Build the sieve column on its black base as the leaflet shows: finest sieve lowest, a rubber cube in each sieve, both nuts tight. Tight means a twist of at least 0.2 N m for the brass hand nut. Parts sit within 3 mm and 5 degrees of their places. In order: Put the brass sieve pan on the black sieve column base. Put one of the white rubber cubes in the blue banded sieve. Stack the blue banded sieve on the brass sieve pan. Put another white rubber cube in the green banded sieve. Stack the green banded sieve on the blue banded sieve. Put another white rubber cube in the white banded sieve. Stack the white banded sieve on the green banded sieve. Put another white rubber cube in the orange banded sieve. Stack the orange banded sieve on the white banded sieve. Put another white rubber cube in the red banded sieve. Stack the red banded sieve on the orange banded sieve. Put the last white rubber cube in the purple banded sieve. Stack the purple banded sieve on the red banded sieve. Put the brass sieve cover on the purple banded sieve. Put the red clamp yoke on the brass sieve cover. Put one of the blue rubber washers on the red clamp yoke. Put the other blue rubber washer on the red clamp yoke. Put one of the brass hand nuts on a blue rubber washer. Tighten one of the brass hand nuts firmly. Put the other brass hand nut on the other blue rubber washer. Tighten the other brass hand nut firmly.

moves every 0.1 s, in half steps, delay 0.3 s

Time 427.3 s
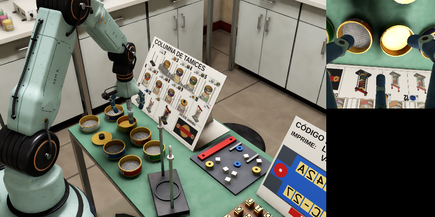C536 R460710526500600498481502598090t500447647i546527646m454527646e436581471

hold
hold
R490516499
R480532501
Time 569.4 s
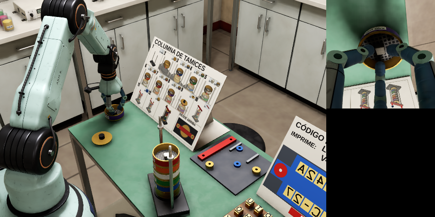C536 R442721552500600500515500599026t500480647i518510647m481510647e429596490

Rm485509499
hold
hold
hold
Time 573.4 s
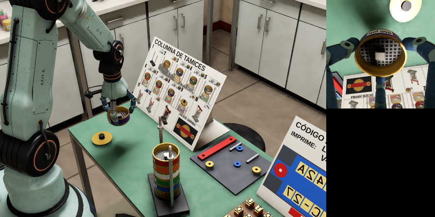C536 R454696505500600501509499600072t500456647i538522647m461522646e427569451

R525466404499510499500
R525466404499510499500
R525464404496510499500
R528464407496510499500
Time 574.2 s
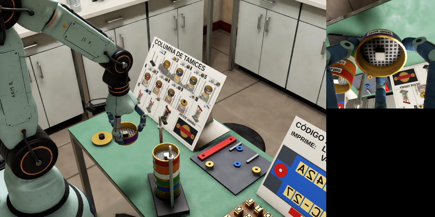C536 R466680461500600501524499597072t500456647i538522647m461522646e409562422

R583488467497508500500
R584494481497506497500
R575498492497504497500
R562500497499504499500m517492496
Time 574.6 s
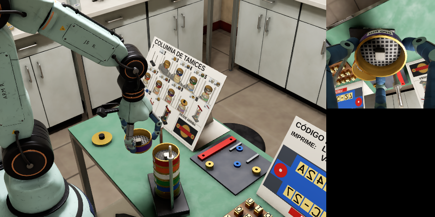C536 R480675448499600501529499596072t500456647i538522647m461522646e414562425

R538500499
hold
hold
hold
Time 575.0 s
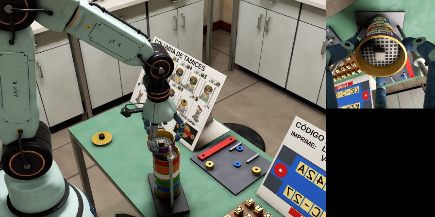C536 R495675446499600500533500595072t500456647i538522647m462522646e425564427

hold
R500516500
R500532500
R500532500
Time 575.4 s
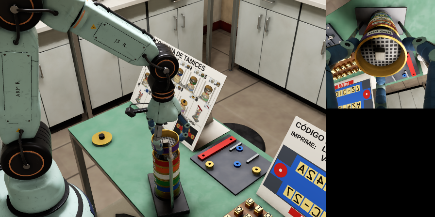C536 R495675446500600500533500595072t500456647i538522647m462522646e425564427

R500524500t500509498i487493497m512493497
R500512500t500503500i496497500m504498500
Rt500499500i501500500m499501500
Rt500497500i503502500m497502500
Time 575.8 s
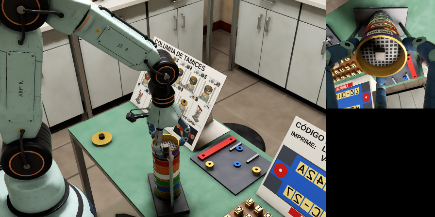C536 R495681446500600500533500595072t500456647i539522647m462522646e428564429

Rt500495500i504503500m496503500
Rt500493500i506504500m494503500
Rt500495500i504502500m496502500
Rt500498500i502501500
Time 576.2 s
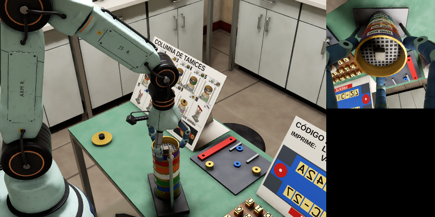C536 R495682446500600500533500595079t500452647i542524647m459524646e429565429

hold
hold
R500522500
R500542500
R500548500
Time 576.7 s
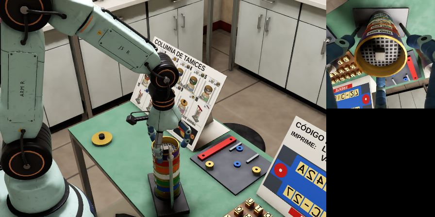C536 R495682446500600500533500595088t500448647i545526647m455526646e429565429

R499544499
R499536499
R500526500
R500512500
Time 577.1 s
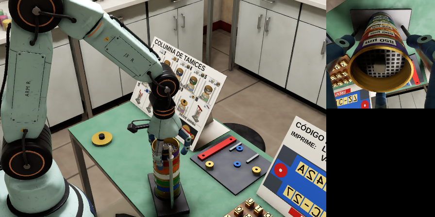C536 R495690446500600500533500595088t500448647i545526647m455526646e433566430

hold
hold
Rt500506500i495497500m505497500
Rt500512500i490494500m510494500
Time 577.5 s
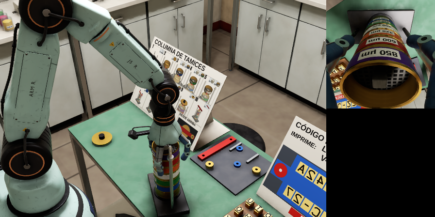C536 R495695446500600500533500594088t500448647i545526647m455526646e438567431

Rt500512500i490494500m510494500
Rt500501500i498499500m502499500
Rt500502499i494497499m505497499
Rt500506498i490494498m510494498
Rt500507499i489494498m511494498
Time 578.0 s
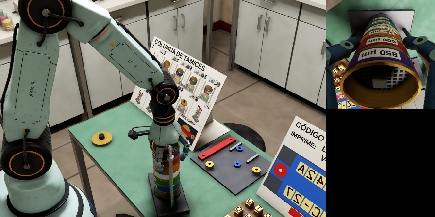C536 R495694446500600500533500594075t500456647i540523647m460523647e437567431

Rm511494498
R500500500
Rt500506499
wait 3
R499500499
hold
R499500499
hold
hold
Rt500505499i492496499m508496499
Rt500502500i497499500m503499500
Rt500499500i501501500m499501500
Rt500497500i503502500m497501500
Rt500495500i504502500m496502500
Rt500492500i506503500m494503500
Rt500494500i503502500m497502500
Rt500497500
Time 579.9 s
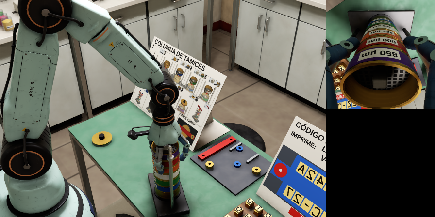C536 R495695446500600500533500594077t500455647i541524647m459524646e437567431

R500496500
R500474500
R501448501
R500426500
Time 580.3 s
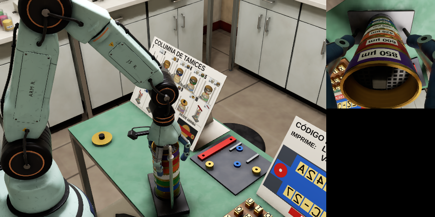C536 R495695446500600500533500594088t500448647i545526647m455526646e437567431

R499416504t500506500i495497500m505497500
R490428523t500512500i490494500m511494500
R481448548t500512500i490494500m511494500
R472468569500498500500t500512500i490494500m510494500
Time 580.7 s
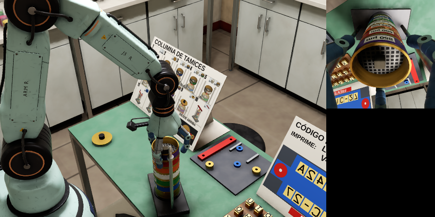C536 R495682446500600500533500594088t500448647i545526647m455526646e427564428

R466484582t500512500i489494500m510494500
R459500587501498501500t500511500i489494500m510494500
R455514583t500504499i495497499m505497499
R445530579t500503500i496498500m503498500
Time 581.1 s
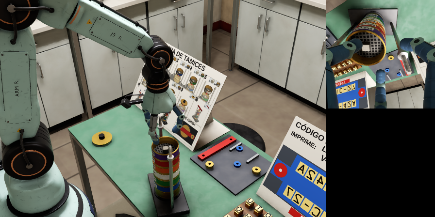C536 R491672455501600500532500595063t500462647i535520647m466520647e421563428

R439546574t500503499i496498499m503499499
R434560567t500506499i493495498m507496498
R432566560t500501500i498498500m502499500
R429568558504502501500t500498501i502501501m499501501
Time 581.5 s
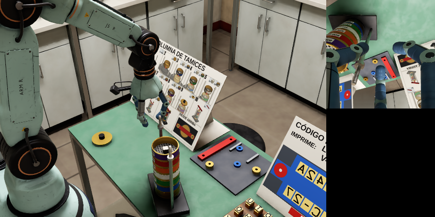C536 R481674473501600499531501595043t500471646i526515646m474515646e421563430

R429566558
R431564559501502501500
R430562563501502501500
R428562565
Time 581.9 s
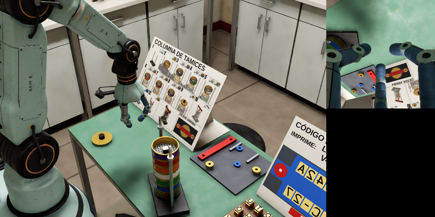C536 R466688487501600499532500595036t500474646i522512646m478513646e425565438

R427562563501502501500
R427560563
R430560563503502503500
R439552553
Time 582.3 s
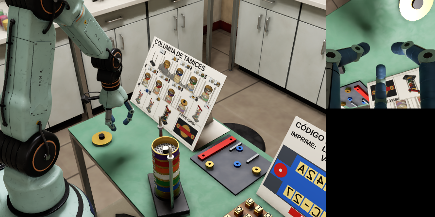C536 R449703501501600499533501594039t500472647i524514647m476514646e427571456

R454540539
R474524520
R492508506
hold
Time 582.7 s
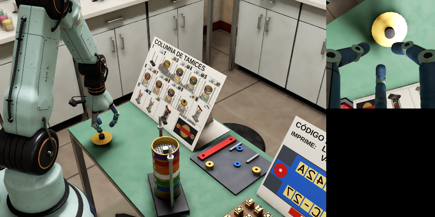C536 R436713513501600499535501594039t500472647i524514647m476514646e425576467

hold
R501520501500502500500
R503540503
R501544501
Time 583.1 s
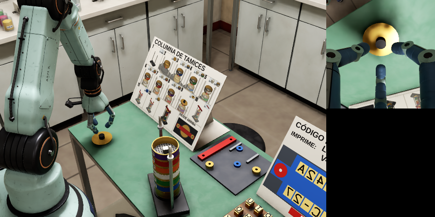C536 R433716515500600500535500594039t500472647i524514647m476514646e424578471

R500536500
R500528500
R500522500
hold
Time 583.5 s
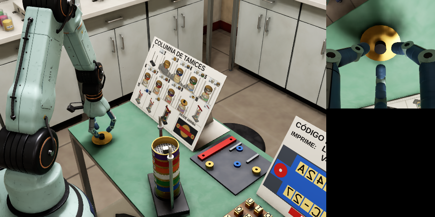C536 R433724515500600500536500593039t500472647i524514647m476514646e426583477

hold
R500500500
Rt500505500i495497500m504498500
hold
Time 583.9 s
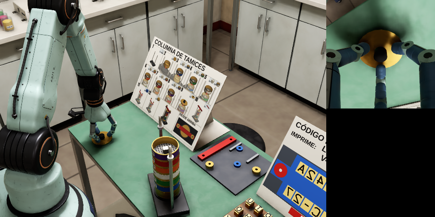C536 R433727515500600500536500593039t500472647i524514647m476514646e427585479

Rt500505500i495497500m504497500
Rt500505500i495497500m504497500
Rt500505500i495497500m504497500
Rt500505500i495497500m504498500
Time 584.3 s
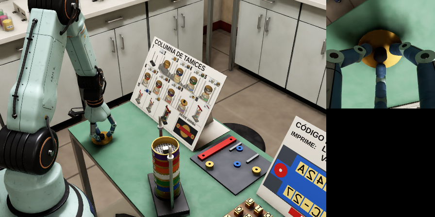C536 R433728515500600500535500593030t500477647i520511647m480512646e427585479

Rt500505500i495497500m504498500
Rt500501500i499499500m504498500
Rm502499500
Rt500506497i492495496m506497497
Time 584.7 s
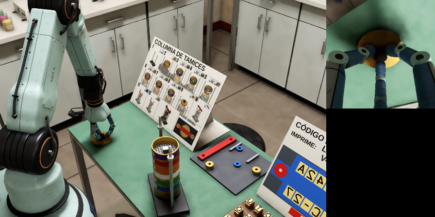C536 R433727515500600500535500593020t500482647i515509647m484509647e427585479

R500484500t500511495i487492493m510494494
R501454499i486492493m511494494
R509432484
R525424460t500510496i486492493m511493494
R539428441t500511495i485491492m513492493
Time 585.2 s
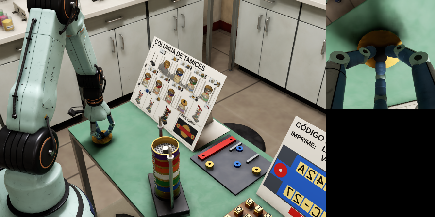C536 R433723515500600500536500593017t500484646i514508647m485508646e426582476

R549434431t500513494i484490490m515492492
R551440425499498499500i483490490m516492491
R550442424
R553442424
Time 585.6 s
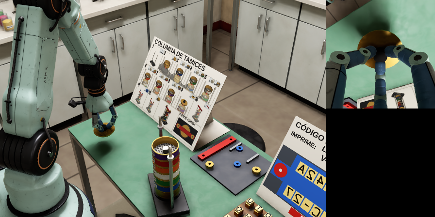C536 R439709506500600501535500594016t500484647i514508647m485508646e426574463

R553442424
R554442422
R554444422
R554444422497498500500
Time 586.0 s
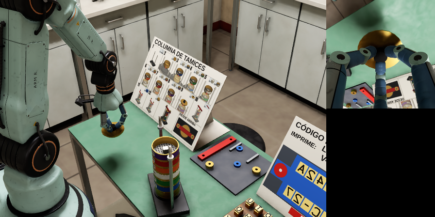C536 R451696490500600501535499594016t500484646i513508647m485508646e424566443

R553442421
R551444422
R550444421
R555446421
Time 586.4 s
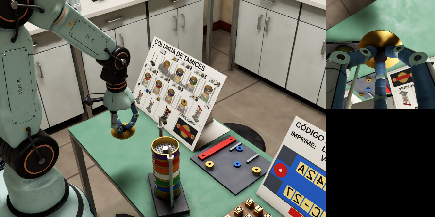C536 R464682471499600501534499594016t500484646i513508647m485508646e415562425

R564452423
R572466435496498499500
R580480451
R579494466
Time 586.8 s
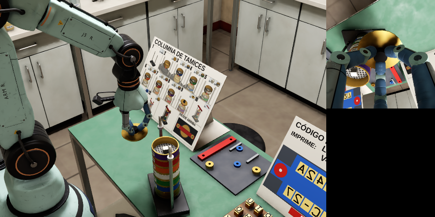C536 R476670454500600502533499594016t500484646i513508647m485508646e408562422

R574506478
R552508487
R525504496
hold
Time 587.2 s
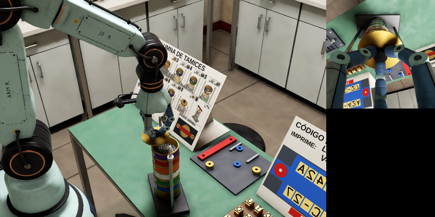C536 R490668447499600501533500595016t500484646i513508647m485508646e415562425

hold
hold
R500518500
R499532501
